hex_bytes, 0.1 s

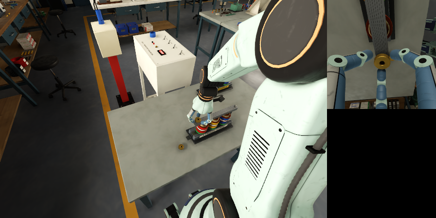R 171 540 397, 0 100 -1, -22 -1 -98, 36, tips 0 -26 146, 22 13 146, -23 13 147. Base. Camera 709, 0 76 65, 100 0 0

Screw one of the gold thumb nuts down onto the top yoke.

8048037FF800800800C0D8008168077EC7F38078207EC800800800800
